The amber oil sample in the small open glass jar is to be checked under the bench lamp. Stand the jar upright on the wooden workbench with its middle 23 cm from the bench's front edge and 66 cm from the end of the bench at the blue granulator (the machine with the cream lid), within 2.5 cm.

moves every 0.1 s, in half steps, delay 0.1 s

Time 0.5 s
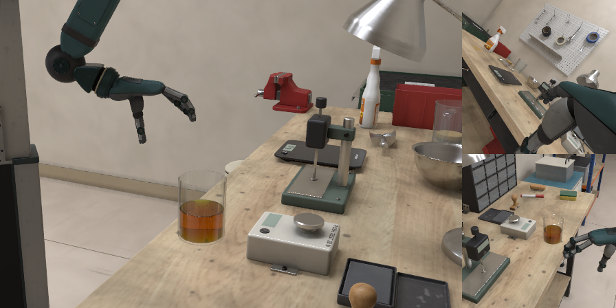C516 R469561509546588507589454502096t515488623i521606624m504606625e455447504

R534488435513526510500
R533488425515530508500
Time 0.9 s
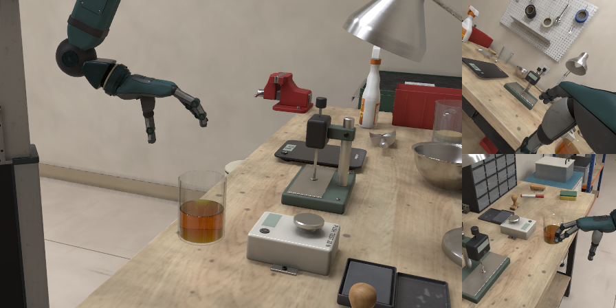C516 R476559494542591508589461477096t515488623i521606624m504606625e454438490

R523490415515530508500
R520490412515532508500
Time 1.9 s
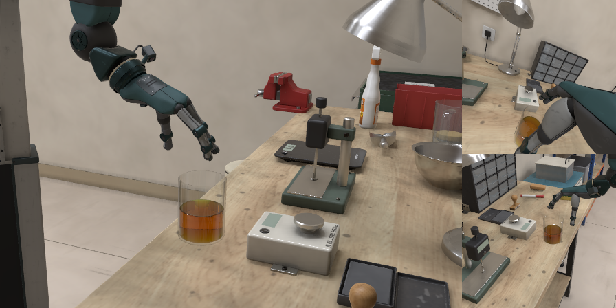C516 R484555452537592515566486426096t515488623i521606624m504606625e444425464

R500496448507516502500
R499498464506512500500
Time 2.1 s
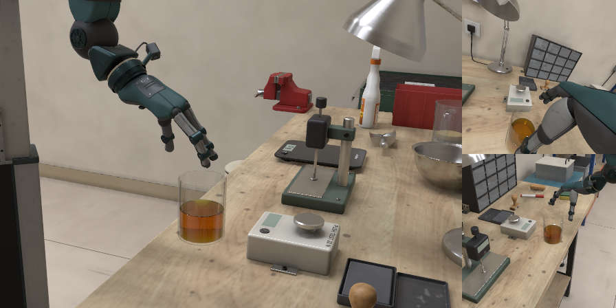C516 R485555445537591516560489421096t515488623i521606624m504606625e442423460

R499498480
R498500491501502502500
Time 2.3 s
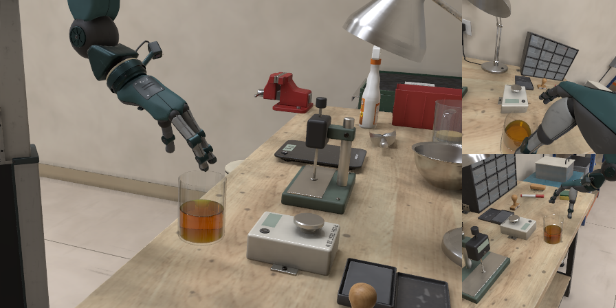C516 R485555442538591516557491419096t515488623i521606624m504606625e440423459

hold
hold
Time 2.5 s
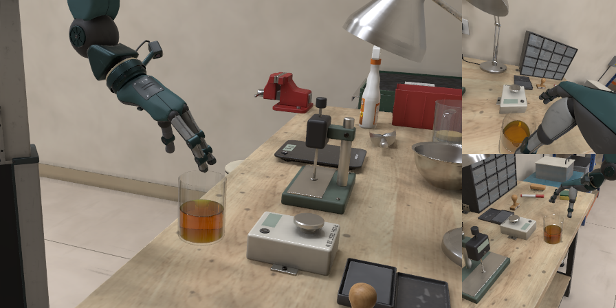C516 R485555442537591516557491418096t515488623i521606624m504606625e440422458

hold
R503506500
R508516501
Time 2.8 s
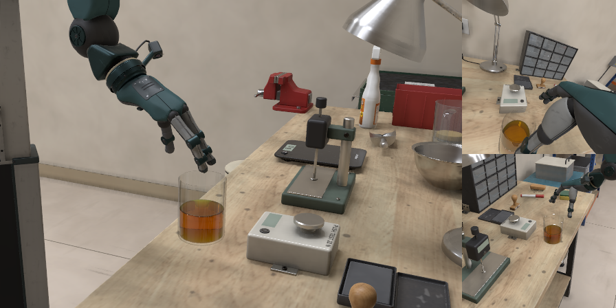C516 R485555442537591516557491418096t515488623i521606624m504606625e440422458

R514532504500498500500
R521544506500496500500
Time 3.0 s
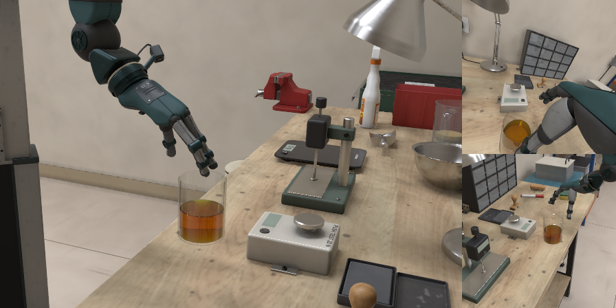C516 R486558442537591517558492419096t515488623i521606624m504606625e441426458

R518546509500496500500
R515542508499496498500
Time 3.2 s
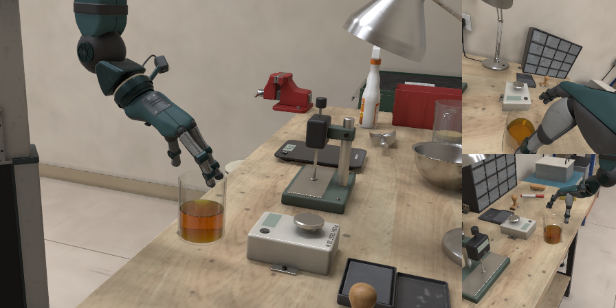C516 R488562443536592517559492420096t515488623i521606624m504606625e442428458

R512536508
R511532509500498500500
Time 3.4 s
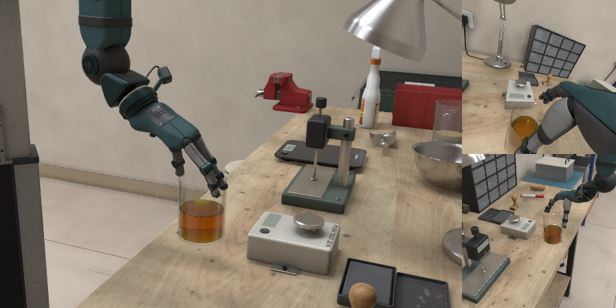C516 R489566444537591517560491420096t515488623i521606624m504606625e444433459

R509526508500498500500
R507520505500498500500
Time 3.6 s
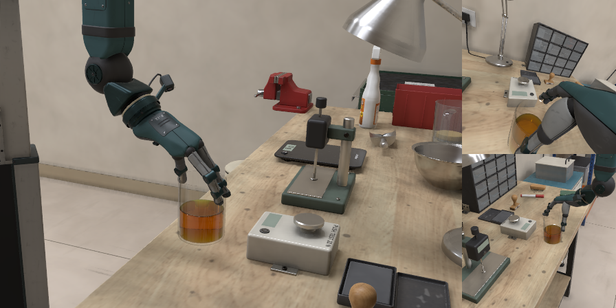C516 R491570445537591518561491421096t515488623i521606624m504606625e445438459

R503510503
hold
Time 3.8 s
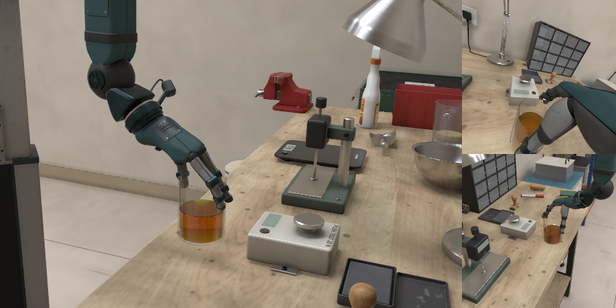C516 R491572445536591518561491421096t515488623i521606624m504606625e446439460

hold
Rt500505501i500495501m500495500
hold
Ri500493501m500495500
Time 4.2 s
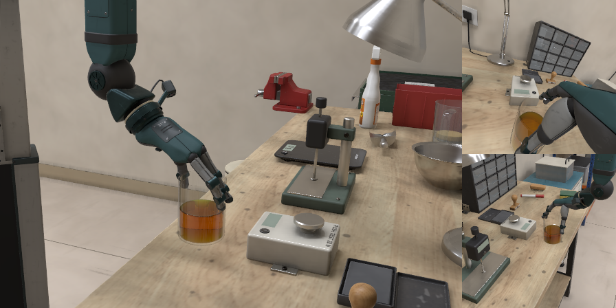C516 R491571445536591518561491421096t515489623i521605625m504606625e446439460

Rt500506500i500494500m500495500
Rt500506500i500495500m500495500
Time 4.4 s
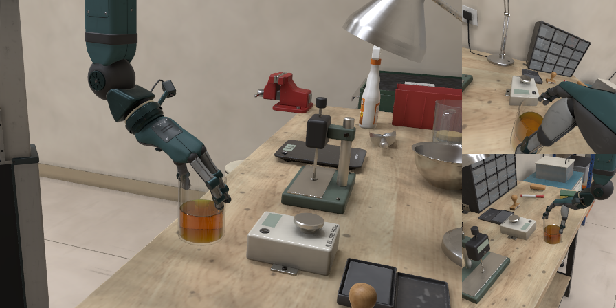C516 R491571445536591518561491421092t515493624i521599626m504601625e446439460

Rt500506500i500496500m500495500
Rt500506500i500495500m500495500
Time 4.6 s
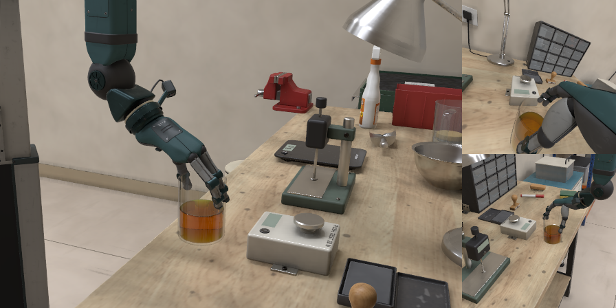C516 R491571445536591518561491421082t515498624i521595625m504597625e446439460

Rt500506500i500495500m500495500
Rt500501500i500496500m500495500
Ri500501500m500495500
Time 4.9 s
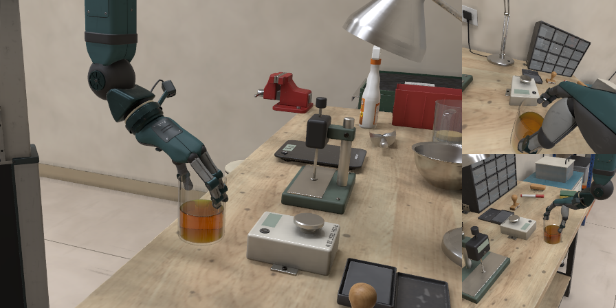C516 R491571445536591518561491421078t515500624i521592625m504594625e446439460

Rm500495500
Rm500495500
Rt500508501i500496500m500498500
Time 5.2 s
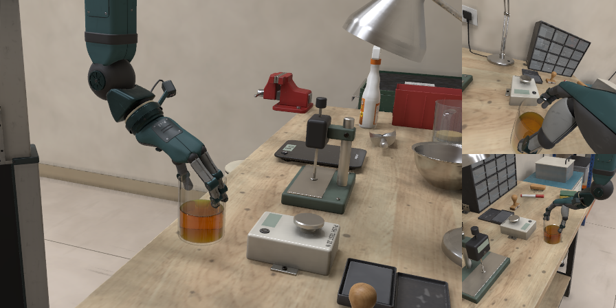C516 R491571445536591518561491421075t515500624i521591625m504590625e446439460

Rt500523500i500486500m500494499
Rt501537497i499477499m500489499
Rt502540495i499476499m500487498
Rt502541494i499476498m500485498
R499500498
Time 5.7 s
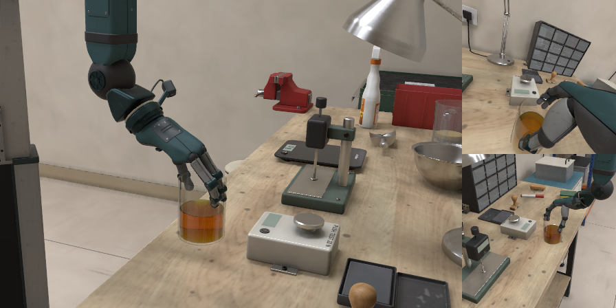C516 R491571446536591518561492421071t515503624i521589625m504589625e446439460

hold
hold
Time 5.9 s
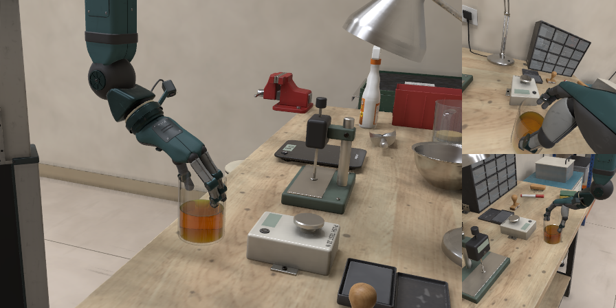C516 R491571446536591518561492421071t516503625i521589625m504589625e446439460

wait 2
R499500496
hold
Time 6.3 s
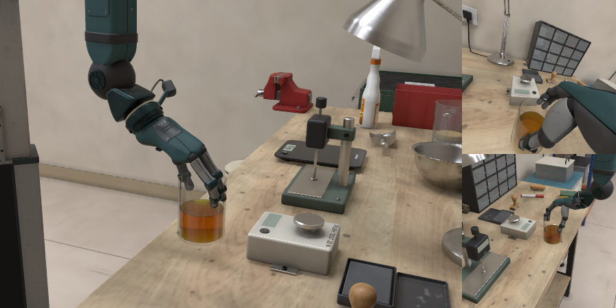C516 R491571446536591518561492421071t516503625i521589625m504589625e446439460

hold
hold
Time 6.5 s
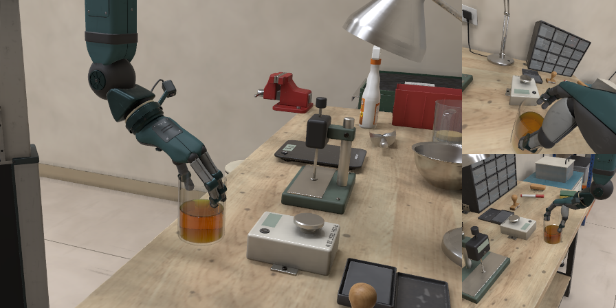C516 R491571445536591518561492421071t516503625i521589625m504589625e446439460

R497492497
R497480497
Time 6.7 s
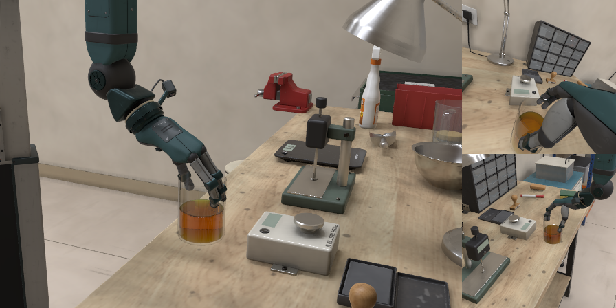C516 R491571445536591518561492421071t516503625i521589625m504589625e446439460

R500456497
R500438500
